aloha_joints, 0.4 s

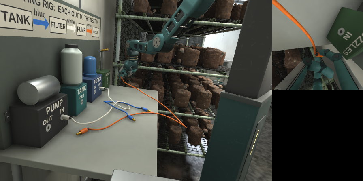R joints 6 35 57 -9 -92 -27, 647 -57 82, 58 10 -81, 73 36 57, 22, tips 0 30 106, 13 7 155, -12 7 155. Torso joints 811. Base. Camera -246 669 333, 68 -67 -28, -68 -73 9
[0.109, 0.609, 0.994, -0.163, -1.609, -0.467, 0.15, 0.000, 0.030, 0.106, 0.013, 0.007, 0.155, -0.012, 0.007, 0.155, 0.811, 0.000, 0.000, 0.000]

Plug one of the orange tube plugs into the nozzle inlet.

[0.094, 0.577, 1.063, -0.159, -1.601, -0.741, 0.05, 0.000, 0.029, 0.106, -0.008, -0.005, 0.142, 0.008, -0.005, 0.143, 0.811, 0.000, 0.000, 0.000]
